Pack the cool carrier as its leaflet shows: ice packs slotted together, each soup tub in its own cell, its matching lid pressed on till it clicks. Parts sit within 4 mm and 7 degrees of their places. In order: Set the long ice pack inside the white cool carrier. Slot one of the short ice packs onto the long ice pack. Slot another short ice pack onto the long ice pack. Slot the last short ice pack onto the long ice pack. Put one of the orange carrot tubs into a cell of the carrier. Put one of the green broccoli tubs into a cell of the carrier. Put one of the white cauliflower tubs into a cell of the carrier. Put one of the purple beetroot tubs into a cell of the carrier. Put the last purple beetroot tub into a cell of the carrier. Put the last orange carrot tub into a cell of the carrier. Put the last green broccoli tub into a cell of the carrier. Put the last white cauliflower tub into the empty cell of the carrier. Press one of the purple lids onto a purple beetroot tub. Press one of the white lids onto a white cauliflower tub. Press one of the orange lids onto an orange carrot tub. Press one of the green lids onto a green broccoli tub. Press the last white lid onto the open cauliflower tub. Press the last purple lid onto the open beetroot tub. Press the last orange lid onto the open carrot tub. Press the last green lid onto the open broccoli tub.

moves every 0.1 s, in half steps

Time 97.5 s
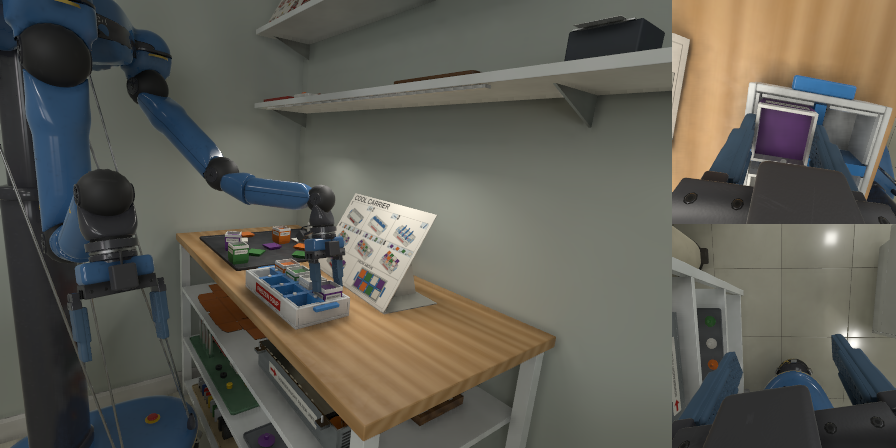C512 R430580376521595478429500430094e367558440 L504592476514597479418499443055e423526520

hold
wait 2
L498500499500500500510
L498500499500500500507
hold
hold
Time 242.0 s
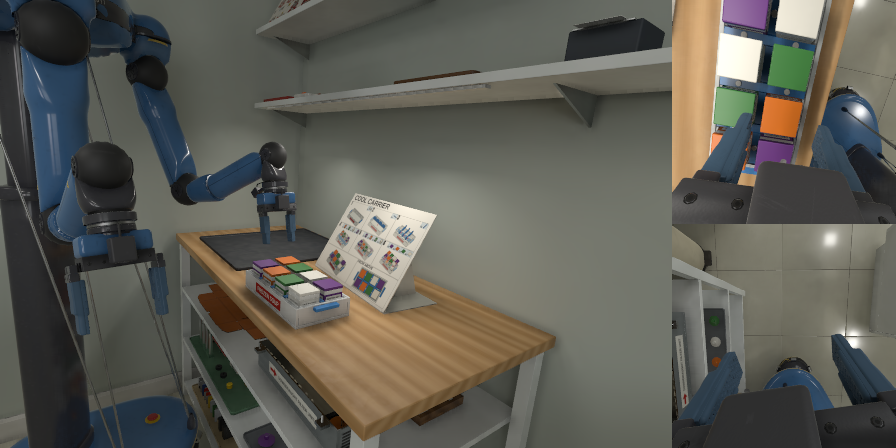C512 R430570376522595478429500430094e367548440 L469567494513598483418501442064e394540533

hold
hold
hold
hold
hold
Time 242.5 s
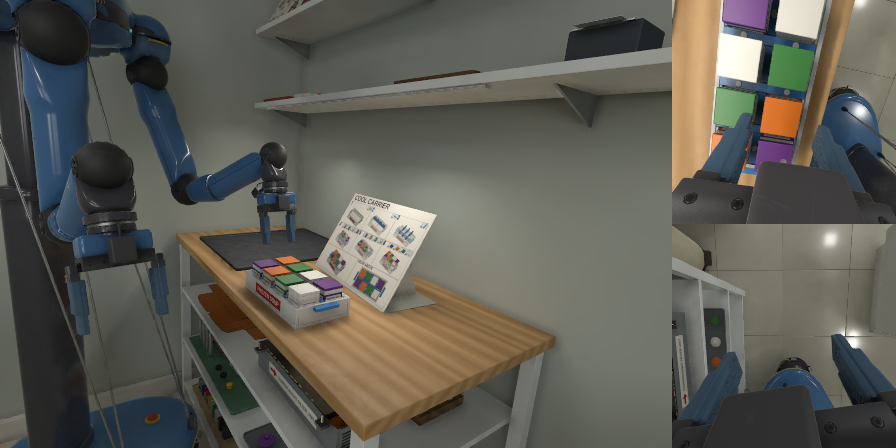C512 R430570376521595478429500430094e367548440 L469567494513598483418501442064e394540533

hold
hold
hold
hold
hold
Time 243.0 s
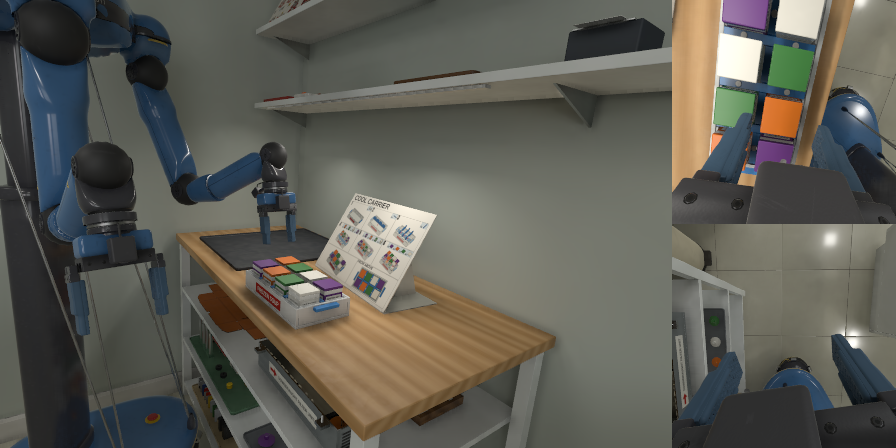C512 R430570376521595478429500430094e367548440 L470567494513598483418501442064e394540533

done
